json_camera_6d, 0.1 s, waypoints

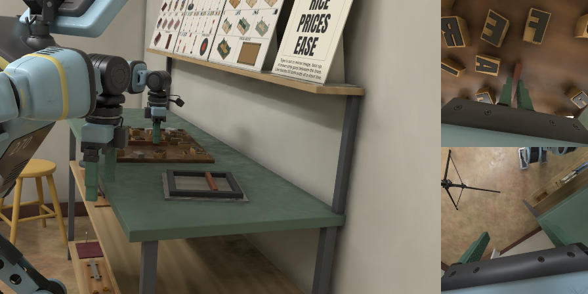R -225 71 942, -8 97 22, 5 -21 98, 110. L -229 -27 1767, -8 97 22, 26 24 -94, 11. Base. Camera 410, 8 -97 -22
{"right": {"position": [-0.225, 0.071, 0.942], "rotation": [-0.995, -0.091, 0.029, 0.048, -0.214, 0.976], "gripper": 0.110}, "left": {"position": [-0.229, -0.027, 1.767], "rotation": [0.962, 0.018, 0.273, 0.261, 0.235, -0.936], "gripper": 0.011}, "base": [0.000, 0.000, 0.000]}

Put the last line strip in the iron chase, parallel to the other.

{"right": {"position": [-0.225, 0.071, 0.943], "rotation": [-0.995, -0.091, 0.029, 0.048, -0.213, 0.976], "gripper": 0.110}, "left": {"position": [-0.225, -0.049, 1.757], "rotation": [0.959, 0.015, 0.282, 0.271, 0.236, -0.933], "gripper": 0.000}, "base": [0.000, 0.000, 0.000]}
